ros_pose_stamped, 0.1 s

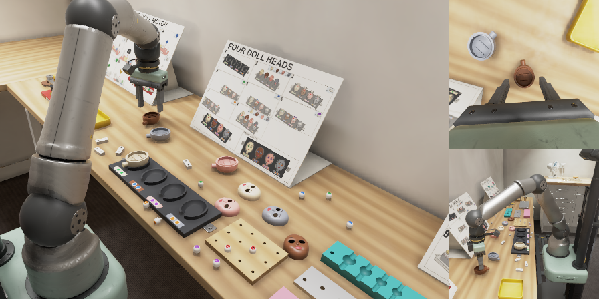R 476 343 62, -1 0 -100, -39 92 0, 63. Base. Camera -98 -594 558, 60 61 -52, 73 -68 5
pose: {position: {x: 0.4758, y: 0.3433, z: 0.0621}, orientation: {x: 0.201, y: -0.980, z: 0.002, w: 0.004}}
gripper: {position: 0.0632}
base: {forward: 0.0000, left: 0.0000, turn_left: 0.000}

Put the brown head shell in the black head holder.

pose: {position: {x: 0.4763, y: 0.3424, z: 0.0550}, orientation: {x: 0.200, y: -0.980, z: 0.000, w: 0.001}}
base: {forward: 0.0000, left: -0.0001, turn_left: 0.000}
